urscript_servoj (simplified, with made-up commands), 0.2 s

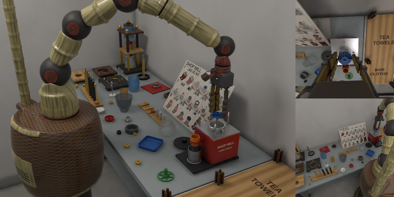R joints 52 30 22 71 0 58 -32, 459 -539 226, 0 0 -100, -34 -94 0, 52. Torso joints 260. Camera -686 -1222 907, 65 62 -43, 69 -73 -2
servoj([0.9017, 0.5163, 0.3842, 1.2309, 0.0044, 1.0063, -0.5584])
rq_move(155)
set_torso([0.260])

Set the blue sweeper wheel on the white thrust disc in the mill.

servoj([0.9011, 0.5181, 0.3896, 1.2350, 0.0044, 0.9955, -0.5580])
rq_move(170)
